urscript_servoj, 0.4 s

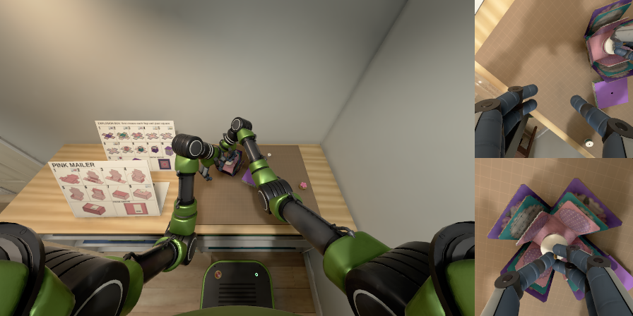R joints -19 41 61 40 -97 96, 657 49 104, 5 1 -100, 33 -94 1, 0, tips 0 -6 145, 12 7 147, -12 4 146. L joints -10 14 127 26 -106 155, 496 101 213, 0 0 -100, 64 -77 0, 45, tips 0 32 146, 12 -30 146, -12 -30 147. Torso joints 628. Base. Head 0 52. Camera 110 1 807, 62 0 -79, 0 -100 0
servoj([-0.3297, 0.7238, 1.0606, 0.6967, -1.6976, 1.6686]) # right
rq_move(255) # right
set_thumb([0.000, -0.006, 0.145]) # right
set_index([0.012, 0.007, 0.147]) # right
set_middle([-0.012, 0.004, 0.146]) # right
servoj([-0.1753, 0.2436, 2.2169, 0.4469, -1.8537, 2.7053]) # left
rq_move(164) # left
set_thumb([0.000, 0.032, 0.146]) # left
set_index([0.012, -0.030, 0.146]) # left
set_middle([-0.012, -0.030, 0.147]) # left
set_torso([0.628])
set_base([0.000, 0.000, 0.0000])
set_head([-0.0016, 0.9018])

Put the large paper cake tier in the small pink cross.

servoj([-0.3319, 0.7080, 0.9735, 0.6874, -1.6107, 1.5989]) # right
set_thumb([0.000, -0.003, 0.144]) # right
set_index([0.012, 0.003, 0.145]) # right
set_middle([-0.012, 0.003, 0.145]) # right
rq_move(165) # left
set_index([0.012, -0.030, 0.147]) # left
set_middle([-0.012, -0.031, 0.147]) # left
